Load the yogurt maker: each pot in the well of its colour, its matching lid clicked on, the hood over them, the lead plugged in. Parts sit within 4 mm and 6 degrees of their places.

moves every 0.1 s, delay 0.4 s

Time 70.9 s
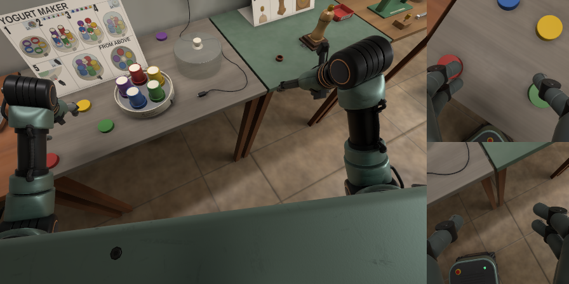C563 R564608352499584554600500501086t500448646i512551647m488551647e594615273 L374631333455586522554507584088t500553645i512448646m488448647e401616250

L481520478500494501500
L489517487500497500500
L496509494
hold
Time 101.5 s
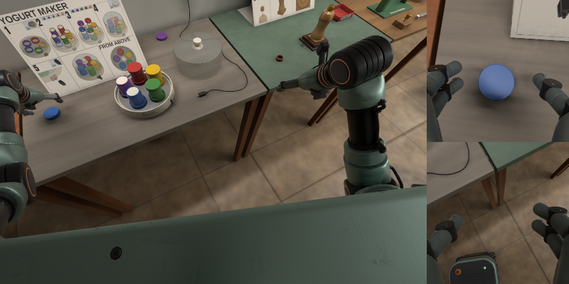C563 R564608351500584554600500501086t500448646i512551647m488551647e594615273 L337647367469586540586508550088t500553646i512448647m488448647e393597273

L501508498t500495500i500512500m500512500
L501503499t500496500i500512500m500512500
L500499499t500490500i500512500m500512500
Lt500488500i500505500m500505500
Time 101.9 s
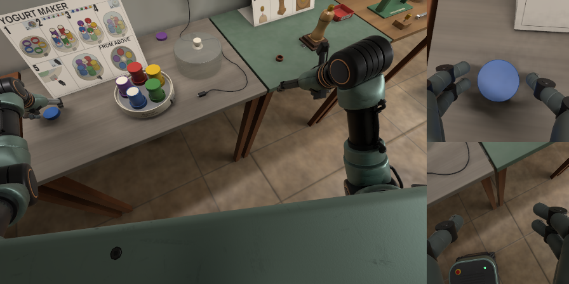C563 R564608351500584554600500501086t500448646i512551647m488551647e594615273 L336653366469586540586508550067t500543646i512459647m488459647e393598273

Lt500501500i500505500m500499500
Lt500498499i500501500m500505499
Lt500495499i500504499m500511498
Lt500488498i500507498m500514497
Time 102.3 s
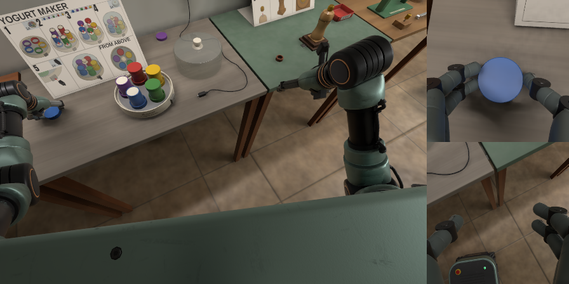C563 R564608352500584554600500501086t500448646i512551647m488551647e594615273 L336655366469586540586508550051t500539646i512473647m488469647e393598273

L502498499t500487498i500507498
L506490500t500487498i500508498
L511480500500501500500
L522472500500504500500
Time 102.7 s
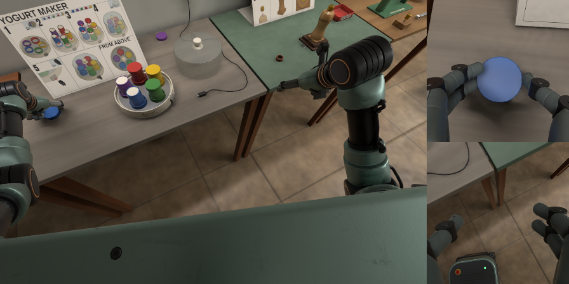C563 R564608352500584554600500501086t500448646i512551647m488551647e594615273 L336655366469586540586508550049t500538646i512475646m488469647e394598273

L534469501500508500500
L544468502500510500500
L548471503500510500500
L549475503500510500500
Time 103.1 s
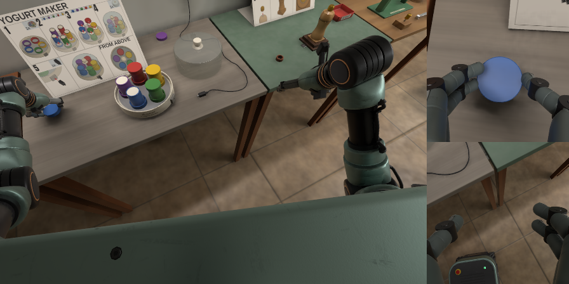C563 R564608351500584554600500501086t500448646i512551647m488551647e594615272 L340650366469586540587508549048t500537646i512476646m488469647e393599272

L549477503500511500500
L550478503500511499500
L552479503500511499500
L552481503499511500500
